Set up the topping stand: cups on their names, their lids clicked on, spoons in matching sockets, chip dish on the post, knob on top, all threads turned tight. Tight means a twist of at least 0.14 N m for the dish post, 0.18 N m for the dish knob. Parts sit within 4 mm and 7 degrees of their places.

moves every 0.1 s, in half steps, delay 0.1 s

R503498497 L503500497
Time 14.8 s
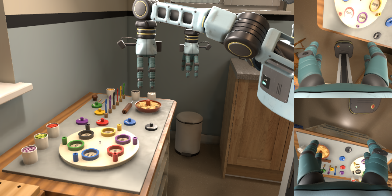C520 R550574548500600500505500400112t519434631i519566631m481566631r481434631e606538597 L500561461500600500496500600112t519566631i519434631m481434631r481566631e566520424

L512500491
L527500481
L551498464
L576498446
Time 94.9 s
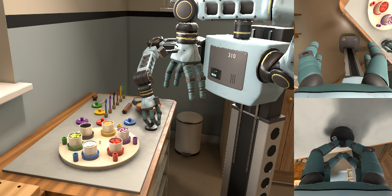C520 R511633532528595486546500589010t519486630i519512631m481506630r481495630e515555610 L528560435500600500453500588112t519566631i519434631m481434631r481566631e598506403

R493464494500504500500i500470482m500473482r500527482
R479446488500510500500
R453436475500514500500
R428434463500518500500e468486473
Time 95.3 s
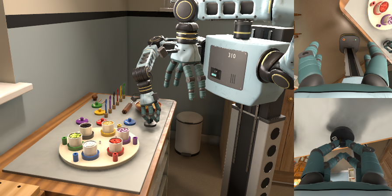C520 R509627531527595485549500587009t519487630i519511630m481505630r481495630e515554610 L528560435500600500453500588112t519566631i519434631m481434631r481566631e598506403

R405438451500522500500e453486456
R387444442500524500500e444488442
R378450437501524502500e440486433
R375454434499524503500
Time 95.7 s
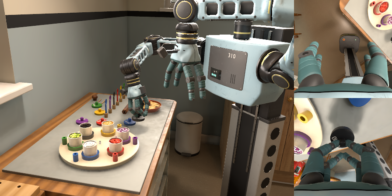C520 R493618523526595482559499580009t519487630i519511630m481505630r481495630e509552604 L528561435500600500453500588112t519566631i519434631m481434631r481566631e598506403

R375456434499526503500
R373458435499526503500
R373460435501526502500
R372462434499526503500
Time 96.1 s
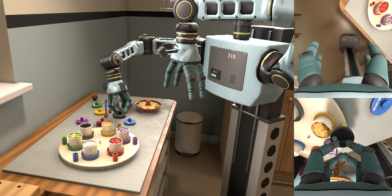C520 R472611513523595479570499571009t519487630i519511630m481505630r481495630e500550592 L528560435500600500453500588112t519566631i519434631m481434631r481566631e598506403

R373468435499526503500
R375476434499526503500
R387496442499524503500
R410520453501520502500
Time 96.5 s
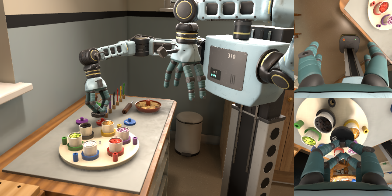C520 R451606502520595476579499561009t519487630i519511630m481505630r481495630e493550574 L528560435500600500453500588112t519566631i519434631m481434631r481566631e598506403

R437538468502516504500
R466542483502512504500
R484536494
R496524500499504503500
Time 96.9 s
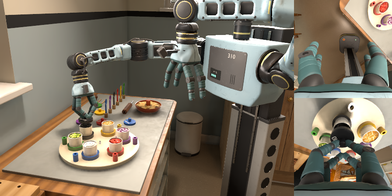C520 R441611496518595475584499554009t519487630i519511630m481505630r481495630e491552559 L528560435500600500453500588112t519566631i519434631m481434631r481566631e598506403

hold
hold
R503502501
hold
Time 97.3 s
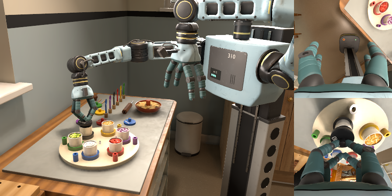C520 R440613496517595474585500553009t519487630i519511630m481505630r481495630e491553558 L528560435500600500453500588112t519566631i519434631m481434631r481566631e598506403

hold
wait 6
R504502505
R505506506
R505512506
